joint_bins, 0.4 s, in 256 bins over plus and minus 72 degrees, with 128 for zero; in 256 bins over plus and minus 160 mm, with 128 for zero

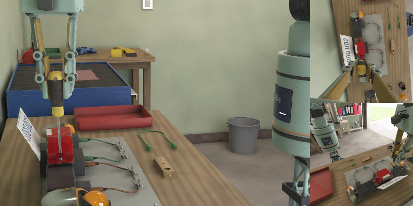R joints -25 52 69 0 59 -50, 906 408 234, 0 0 -100, -97 25 0, 32. Torso joints 265. Camera 909 1420 434, -21 -95 -23, -98 22 0

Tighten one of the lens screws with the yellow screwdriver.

128 128 128 128 128 190 0 128
